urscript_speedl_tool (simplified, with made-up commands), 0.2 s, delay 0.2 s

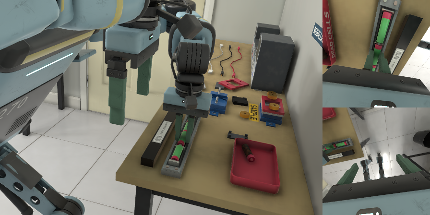R -28 210 463, 0 100 0, -26 0 -97, 110. L 95 407 704, 2 100 -1, -97 2 26, 16. Base. Camera 446, 4 42 90, 100 -9 0

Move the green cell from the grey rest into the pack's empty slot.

right: speedl(in_tool([0.000, 0.000, 0.000, 0.00, 0.00, 0.00]), a=5)
right: rq_move(0)
left: speedl(in_tool([0.000, -0.001, 0.007, 0.02, 0.02, 0.01]), a=5)
left: rq_move(255)
set_base([0.000, 0.000, 0.00])
